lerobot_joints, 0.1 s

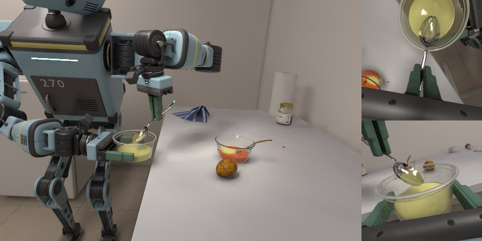R joints 76 -16 -69 60 -62 17 -84, 459 351 791, 11 99 0, 99 -11 0, 103. L joints 128 78 -85 121 95 -106 -3, 403 406 878, -10 11 -99, -72 -70 0, 7. Torso joints 297. Camera 1107 473 1074, -96 1 -28, -1 100 5
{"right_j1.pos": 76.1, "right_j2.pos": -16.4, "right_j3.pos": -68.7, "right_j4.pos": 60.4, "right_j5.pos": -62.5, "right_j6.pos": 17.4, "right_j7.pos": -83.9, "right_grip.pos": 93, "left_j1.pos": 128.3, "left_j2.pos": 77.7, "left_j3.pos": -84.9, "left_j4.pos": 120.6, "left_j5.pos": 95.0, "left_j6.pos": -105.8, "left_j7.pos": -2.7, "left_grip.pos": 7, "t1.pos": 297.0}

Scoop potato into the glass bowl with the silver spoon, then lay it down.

{"right_j1.pos": 76.1, "right_j2.pos": -16.4, "right_j3.pos": -68.7, "right_j4.pos": 60.5, "right_j5.pos": -62.5, "right_j6.pos": 17.4, "right_j7.pos": -83.9, "right_grip.pos": 88, "left_j1.pos": 127.4, "left_j2.pos": 72.9, "left_j3.pos": -86.4, "left_j4.pos": 118.6, "left_j5.pos": 93.6, "left_j6.pos": -110.3, "left_j7.pos": 0.0, "left_grip.pos": 0, "t1.pos": 297.0}
